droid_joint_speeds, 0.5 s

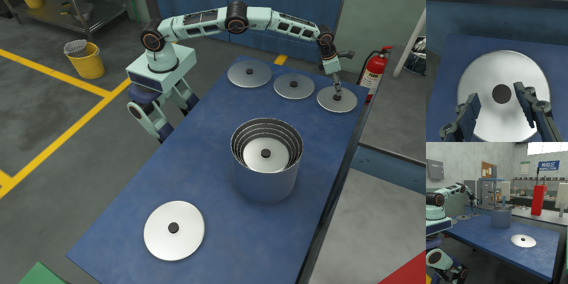R joints -18 72 16 41 -20 45 8, 769 320 76, 38 16 -91, 39 -92 0, 56. Torso joints 329. Base. Camera 865 -817 971, -38 51 -77, 86 51 -9

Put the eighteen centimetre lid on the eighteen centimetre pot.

[0.00, 0.15, -0.01, -0.10, 0.00, -0.05, -0.03, 0.59, 0.000, 0.000, 0.000, 0.000]
